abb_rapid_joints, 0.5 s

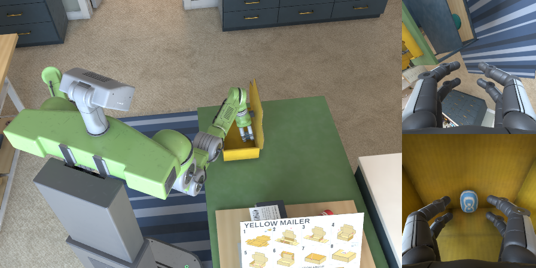R joints 2 23 48 21 22 -104 3, 651 -264 844, 10 -18 -98, 89 46 0, 67, tips 19 -42 146, 18 41 146, -18 42 146, -18 -42 146. L joints 47 3 73 28 95 -146 -60, 484 429 950, 28 -50 -82, -4 85 -53, 33, tips 18 24 146, 18 -24 147, -18 -24 146, -18 24 146. Torso joints 697. Base. Camera -533 -601 2350, 57 28 -78, 38 -92 -5
T_ROB_R: MoveAbsJ [2.3,23.2,48.0,21.1,22.2,-103.8,2.9], vmax, fine, tool0;
T_ROB_R: g_MoveTo 67.2;
T_ROB_R: Set_thumb [18.6,-41.7,146.5];
T_ROB_R: Set_index [18.4,41.5,146.4];
T_ROB_R: Set_middle [-18.4,42.1,146.4];
T_ROB_R: Set_ring [-18.4,-41.7,146.3];
T_ROB_L: MoveAbsJ [47.2,3.2,73.0,28.1,94.7,-145.8,-60.3], vmax, fine, tool0;
T_ROB_L: g_MoveTo 32.6;
T_ROB_L: Set_thumb [18.5,24.3,146.1];
T_ROB_L: Set_index [18.4,-24.3,146.6];
T_ROB_L: Set_middle [-18.4,-24.2,146.3];
T_ROB_L: Set_ring [-18.4,24.4,146.2];
Set_torso [697.3];
Set_base [0.0,0.0,0.0];

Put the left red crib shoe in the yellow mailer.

T_ROB_R: MoveAbsJ [2.5,18.9,63.4,19.8,29.2,-120.3,5.7], vmax, fine, tool0;
T_ROB_R: g_MoveTo 67.7;
T_ROB_R: Set_thumb [18.6,-41.9,146.5];
T_ROB_R: Set_index [18.4,41.8,146.4];
T_ROB_R: Set_middle [-18.4,42.6,146.5];
T_ROB_R: Set_ring [-18.4,-41.5,146.2];
T_ROB_L: MoveAbsJ [47.3,3.2,73.1,28.1,94.7,-145.8,-60.3], vmax, fine, tool0;
T_ROB_L: g_MoveTo 32.4;
T_ROB_L: Set_index [18.4,-24.9,146.5];
T_ROB_L: Set_middle [-18.4,-24.1,146.4];
T_ROB_L: Set_ring [-18.4,24.7,146.3];
Set_base [0.0,0.2,0.0];
